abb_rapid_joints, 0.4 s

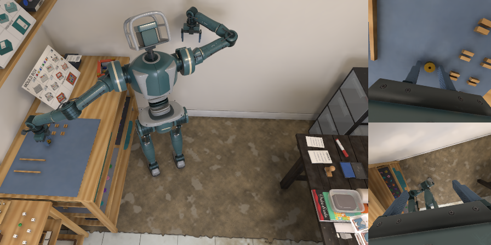R joints 147 80 -125 121 -71 103 -117, 331 -357 287, 1 1 -100, -39 -92 -1, 110. L joints 89 126 -118 66 -78 64 11, -12 742 25, -1 0 -100, 96 -29 -1, 42. Torso joints 390. Base. Camera -1105 201 1402, 55 -19 -81, -33 -94 0
T_ROB_R: MoveAbsJ [147.0,80.3,-124.8,121.3,-71.3,103.4,-116.6], vmax, fine, tool0;
T_ROB_R: g_MoveTo 110.0;
T_ROB_L: MoveAbsJ [89.0,126.0,-117.5,66.4,-77.9,64.5,11.0], vmax, fine, tool0;
T_ROB_L: g_MoveTo 42.3;
Set_torso [389.8];
Set_base [0.0,0.0,0.0];

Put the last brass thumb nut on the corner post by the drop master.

T_ROB_L: MoveAbsJ [89.2,125.8,-117.9,66.0,-77.8,64.4,10.9], vmax, fine, tool0;
T_ROB_L: g_MoveTo 2.3;
Set_base [0.0,-0.1,0.0];
